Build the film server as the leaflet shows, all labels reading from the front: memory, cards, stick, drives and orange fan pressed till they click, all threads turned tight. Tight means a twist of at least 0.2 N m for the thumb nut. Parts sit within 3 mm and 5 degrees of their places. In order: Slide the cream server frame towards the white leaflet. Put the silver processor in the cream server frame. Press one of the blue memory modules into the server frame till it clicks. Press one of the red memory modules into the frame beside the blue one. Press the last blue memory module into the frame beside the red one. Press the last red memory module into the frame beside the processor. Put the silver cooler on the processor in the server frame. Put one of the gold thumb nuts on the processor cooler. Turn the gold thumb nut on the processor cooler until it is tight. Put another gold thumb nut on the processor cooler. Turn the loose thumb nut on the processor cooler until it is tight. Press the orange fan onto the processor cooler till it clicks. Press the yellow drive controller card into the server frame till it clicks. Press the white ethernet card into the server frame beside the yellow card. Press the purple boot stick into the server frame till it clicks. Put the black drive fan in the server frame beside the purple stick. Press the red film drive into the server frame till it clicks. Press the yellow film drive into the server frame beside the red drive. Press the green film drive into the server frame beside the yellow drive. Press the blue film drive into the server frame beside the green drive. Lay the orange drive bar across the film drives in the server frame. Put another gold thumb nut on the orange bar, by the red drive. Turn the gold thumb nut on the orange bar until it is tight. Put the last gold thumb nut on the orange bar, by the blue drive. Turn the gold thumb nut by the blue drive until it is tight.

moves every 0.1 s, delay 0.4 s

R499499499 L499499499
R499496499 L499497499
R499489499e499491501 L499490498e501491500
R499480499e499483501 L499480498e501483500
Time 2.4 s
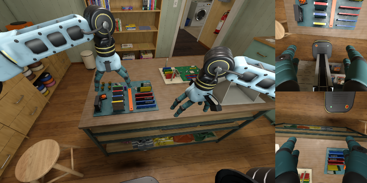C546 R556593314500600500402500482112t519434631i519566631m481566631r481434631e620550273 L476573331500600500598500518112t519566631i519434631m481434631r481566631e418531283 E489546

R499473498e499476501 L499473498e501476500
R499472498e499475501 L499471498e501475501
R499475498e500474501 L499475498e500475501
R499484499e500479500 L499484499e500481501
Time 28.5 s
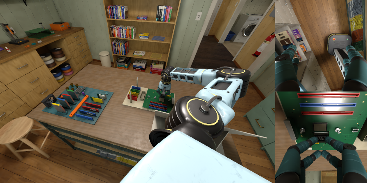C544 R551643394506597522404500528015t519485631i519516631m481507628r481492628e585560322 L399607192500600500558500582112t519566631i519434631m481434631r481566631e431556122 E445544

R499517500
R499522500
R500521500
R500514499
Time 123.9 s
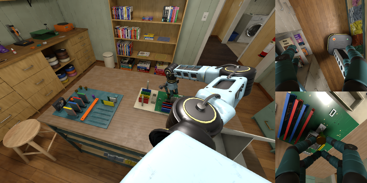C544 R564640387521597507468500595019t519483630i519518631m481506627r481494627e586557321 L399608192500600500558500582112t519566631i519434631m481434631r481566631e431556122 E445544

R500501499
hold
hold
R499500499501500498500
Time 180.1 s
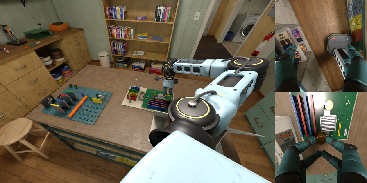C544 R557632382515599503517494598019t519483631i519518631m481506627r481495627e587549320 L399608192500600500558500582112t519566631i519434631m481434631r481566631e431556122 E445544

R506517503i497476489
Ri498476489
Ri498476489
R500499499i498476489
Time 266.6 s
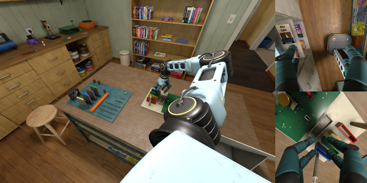C544 R541642398500600500402500478026t519479631i519521631m481521631r481479631e571553336 L399608192500600500558500582112t519566631i519434631m481434631r481566631e431556122 E445544

R424503510501530500500e444524516
R434502509501526501500e447517512
R448501507501521501500
R469500504501513500500
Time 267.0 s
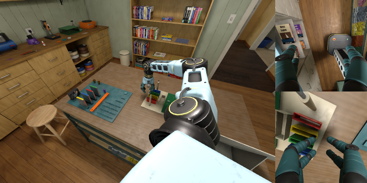C544 R515644402501600499401501515026t519479631i519521631m481521631r481479631e556563343 L399608192500600500558500582112t519566631i519434631m481434631r481566631e431556122 E445544

R485500501
hold
hold
hold
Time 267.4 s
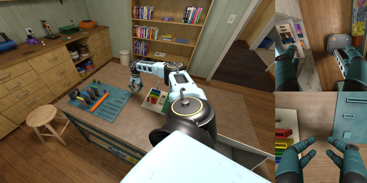C544 R496644404500600499408501540026t519479631i519521631m481521631r481479631e541568346 L399608192500600500558500582112t519566631i519434631m481434631r481566631e432556122 E445544

hold
hold
hold
R502499499
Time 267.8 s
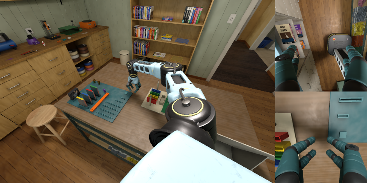C544 R494644405500600500409501541026t519479631i519521631m481521631r481479631e539569346 L399608192500600500558500582112t519566631i519434631m481434631r481566631e432556122 E445544

hold
hold
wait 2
B506503500
B516507500
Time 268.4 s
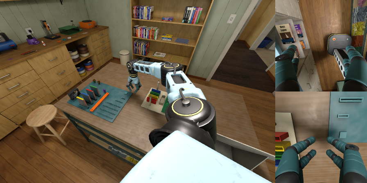C544 R495644405500600500409500541026t519479631i519521631m481521631r481479631e540568346 L399608192500600500558500582112t519566631i519434631m481434631r481566631e432556122 E445544

B527512500
B536516500
B545520500
R498500500 B551523499
B555525499
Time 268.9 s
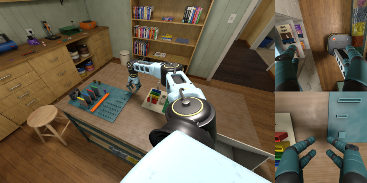C544 R494644405500600500409500541026t519479631i519521631m481521631r481479631e535569347 L398607192499600500558500582112t519566631i519434631m481434631r481566631e427557123 E445544

B556526500
B555525500
B551523500
B546520499
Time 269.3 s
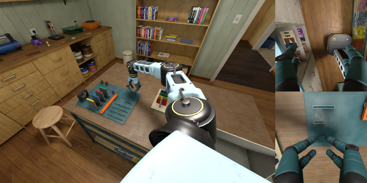C544 R494644405500600500409500541026t519479631i519521631m481521631r481479631e536569347 L399608192500600500558500582112t519566631i519434631m481434631r481566631e428556123 E445544

B538517500
B529513500
B518509500
B508504500
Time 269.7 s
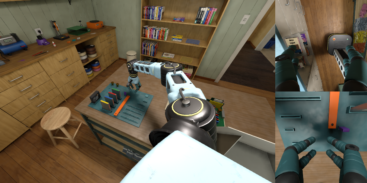C544 R495644404501600500409501541026t519479631i519521631m481521631r481479631e538568347 L399608191500600500558500582112t519566631i519434631m481434631r481566631e430556122 E445544

hold
hold
hold
hold
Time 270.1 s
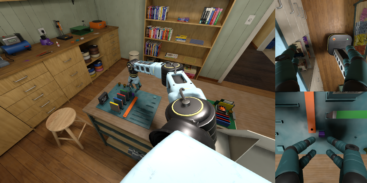C544 R496644404501600500409501541026t519479631i519521631m481521631r481479631e542568346 L400608191500600500558500582112t519566631i519434631m481434631r481566631e434556121 E445544

hold
hold
hold
hold
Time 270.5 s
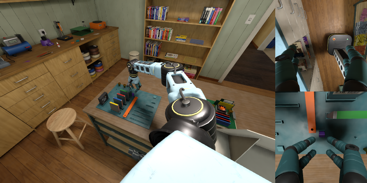C544 R494644405500600500409500541026t519479631i519521631m481521631r481479631e539569346 L399608192500600500558500582112t519566631i519434631m481434631r481566631e431556122 E445544

hold
hold
hold
R500506499
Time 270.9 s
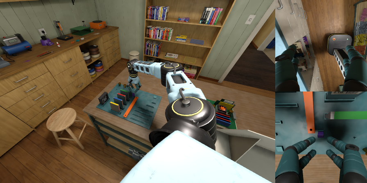C544 R495644405500600500409501541026t519479631i519521631m481521631r481479631e540568346 L399608192500600500558500582112t519566631i519434631m481434631r481566631e432556122 E445544

R500512499501500500500
R501518499
R501518499
R501512499
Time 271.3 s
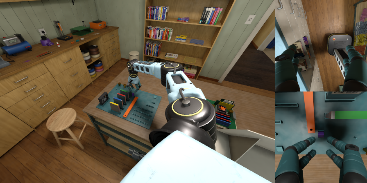C544 R495645405500600500409501541026t519479631i519521631m481521631r481479631e539569346 L399608192500600500558500582112t519566631i519434631m481434631r481566631e432556122 E445544

R500506499
hold
Rt500504500i500495500m500496500r500505500
hold
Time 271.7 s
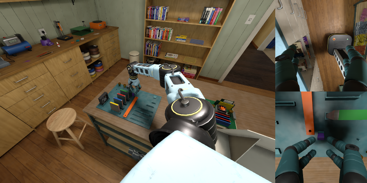C544 R495650405500600500409500541026t519479631i519521631m481521631r481479631e537571346 L399608192500600500558500582112t519566631i519434631m481434631r481566631e432556122 E445544

R501499499t500504500i500495500r500505500
Rt500504500i500495500m500496500r500505500
Rt500504500i500495500m500496500r500505500
Rt500499500i500500499r500505500
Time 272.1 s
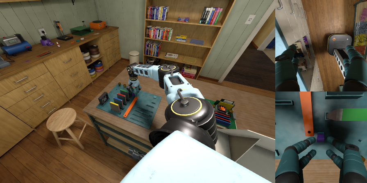C544 R495651405501600500409500541022t519481631i519519631m481519631r481481631e537571346 L399608192500600500558500582112t519566631i519434631m481434631r481566631e432556122 E445544

Rt500499500m500496501r500505500
Rm500496501r500505500
Rm500496500r500505500
Ri500501501m500494500r500505500
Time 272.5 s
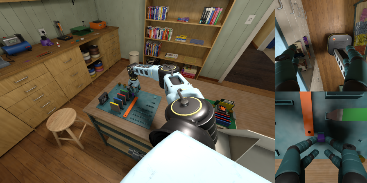C544 R495651405500600500409500541015t519484631i519516632m481514631r481487631e537571346 L399608192500600500558500582112t519566631i519434631m481434631r481566631e432556122 E445544

Rm500494500
Rm500495500
Rt500515493i500478490m500479488r500522487
Rt500505500i500494500m500497499r500502499
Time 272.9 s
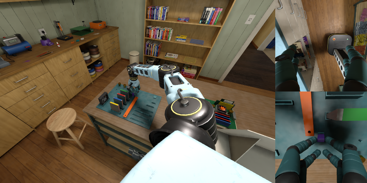C544 R495651405501600500409500541017t519483631i519517630m481510631r481493631e537571346 L399608192500600500558500582112t519566631i519434631m481434631r481566631e432556122 E445544

Rt500506498i500489496m500487494r500513494
Rt500520490i500468481m500467477r500532477
Rt500533477i500453460m500454455r500545455
Rt500534475i500452455m500453449r500546449
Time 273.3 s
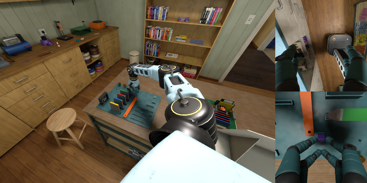C544 R495651405501600500409500541013t519486630i519515631m481506631r481495631e537571346 L399608192500600500558500582112t519566631i519434631m481434631r481566631e432556122 E445544

Rt500533476i500451454
Rt500532478r500546449
hold
hold
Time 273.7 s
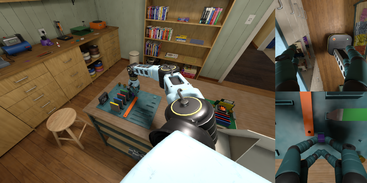C544 R495651405500600500409500541011t519488629i519515631m481505631r481496631e537571346 L399608192500600500558500582112t519566631i519434631m481434631r481566631e432556122 E445544

R501486499
R501475499
R501475499
hold
hold
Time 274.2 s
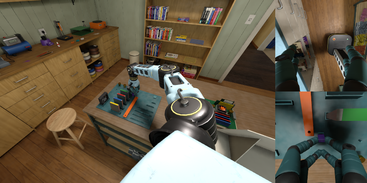C544 R495651405500600500409500541010t519488629i519514631m481505631r481496631e538571346 L399608192500600500558500582112t519566631i519434631m481434631r481566631e432556122 E445544

hold
hold
hold
B502498495
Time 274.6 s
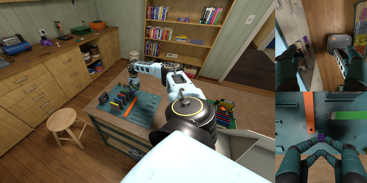C544 R495644405500600501409500541010t519488629i519514631m481505631r481496631e540568346 L399608192500600500558500582112t519566631i519434631m481434631r481566631e432556122 E445544

B507492481
B513484463
B517479451
B518478450
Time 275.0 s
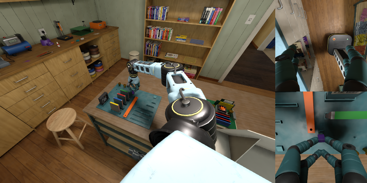C544 R495644405500600500409500541010t519488629i519514631m481505631r481496631e540568347 L399608192500600500558500582112t519566631i519434631m481434631r481566631e431556123 E445544

B515482459
B508490477
hold
Ri500451453
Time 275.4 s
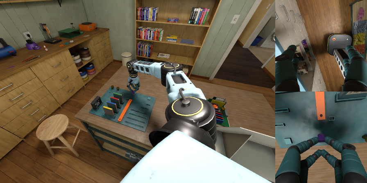C544 R495644405501600501409500541010t519488629i519514631m481505631r481496631e542569348 L399608192500600500558500582112t519566631i519434631m481434631r481566631e430556126 E445544

hold
hold
hold
hold
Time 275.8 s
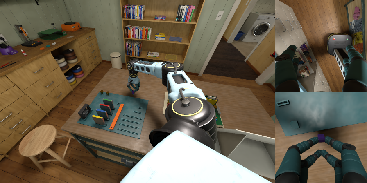C544 R495644404500600500409500541010t519488629i519514631m481505631r481496631e541568345 L399607190500600500558500582112t519566631i519434631m481434631r481566631e432557120 E445544

hold
hold
hold
hold
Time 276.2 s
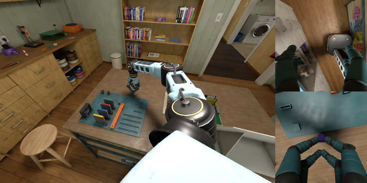C544 R495645405501600500409500541010t519488629i519514631m481505631r481496631e540568346 L399608192500600500558500582112t519566631i519434631m481434631r481566631e432556122 E445544

hold
hold
R504499498
R518497495500499500500
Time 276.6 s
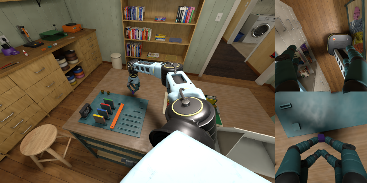C544 R495644405500600501409500541010t519488629i519514631m481505631r481496631e540568347 L399608192500600500558500582112t519566631i519434631m481434631r481566631e432556122 E445544

R536495491
R556493487500498500500
R570491484500497500500t500531479i500451452
R578491482500497500500
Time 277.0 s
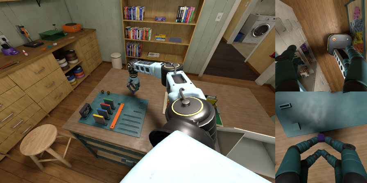C544 R495644404501600500409500541010t519488629i519514631m481505631r481496631e542568346 L399608191500600500558500582112t519566631i519434631m481434631r481566631e432556122 E445544

R580490481499497500500
R581490481499497500500
R581490481499497500500
R581490481499497500500
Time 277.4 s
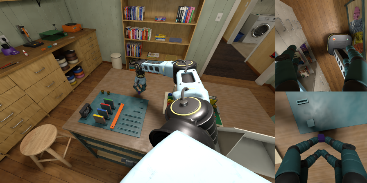C544 R513642401501600501408500539010t519488629i519514631m481505631r481496631e560561342 L399608191500600500558500582112t519566631i519434631m481434631r481566631e432556122 E445544

R581491481499497500500e532473469
R581493481499497500500
R581496481499497500500
R582498481500497500500
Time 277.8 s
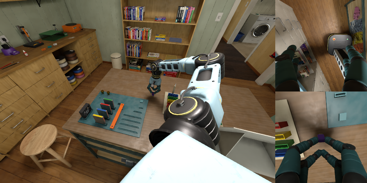C544 R540640395500600501407500536011t519488629i519514631m481505631r481496631e574549333 L399608192500600500558500582112t519566631i519434631m481434631r481566631e431556122 E445544

R582499481500497500500e517491477
R581501481500497500500e516499479
R577505482500497499500e513506485
R561514486500497499500
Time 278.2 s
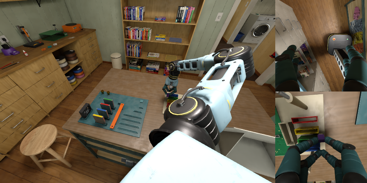C544 R567637389500600500405500532011t519488629i519514631m481505631r481496631e583542324 L399608192500600500558500582112t519566631i519434631m481434631r481566631e431556122 E445544

R541520490
R521517495
hold
R502503499t500531480i500451451
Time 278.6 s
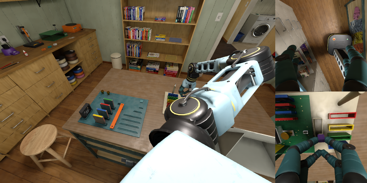C544 R593639383499600501404499529011t519488629i519514631m481505631r481496631e587543318 L399608192500600500558500582112t519566631i519434631m481434631r481566631e431556123 E445544

hold
hold
hold
hold
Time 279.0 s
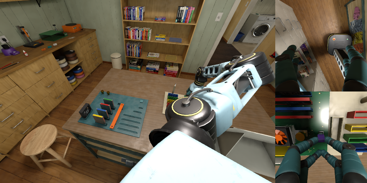C544 R601644381500600501404500527011t519488629i519514631m481505631r481496631e587546319 L399608192500600500558500582112t519566631i519434631m481434631r481566631e431556122 E445544

hold
hold
R499499499
hold
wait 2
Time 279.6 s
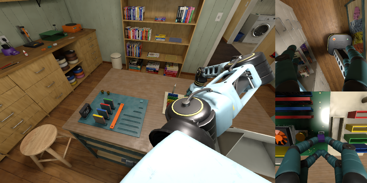C544 R601644381500600501404500527010t519488629i519514631m481505631r481496631e587546319 L399608192500600500558500582112t519566631i519434631m481434631r481566631e431556122 E445544

R500501499501500502500
R500503499502500504500
R501505498503501506500
R501506499
R501506499
R500506499
R499506499i500452450
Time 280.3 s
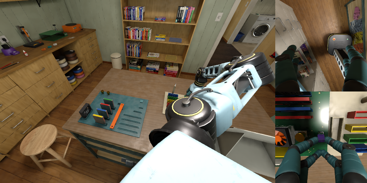C544 R601645381498600502404497527010t519488629i519514631m481505631r481496631e588547318 L399608192500600500558500582112t519566631i519434631m481434631r481566631e431556122 E445544

R499506499
R500507500
R500499500
hold
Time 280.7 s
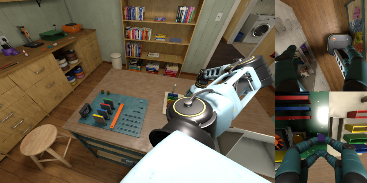C544 R601647381494600503404494528010t519488629i519514631m481505631r481496631e588548318 L399608192500600500558500582112t519566631i519434631m481434631r481566631e431556123 E445544

hold
hold
hold
hold
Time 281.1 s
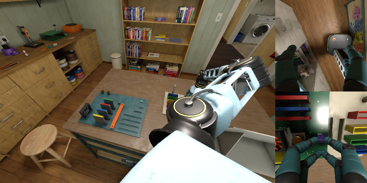C544 R601647381495600503404494528010t519487629i519513630m481505631r481496631e588549319 L399608192500600500558500582112t519566631i519434631m481434631r481566631e431557123 E445544

R500499499
R500501499
R500503499500499501500
R499506499
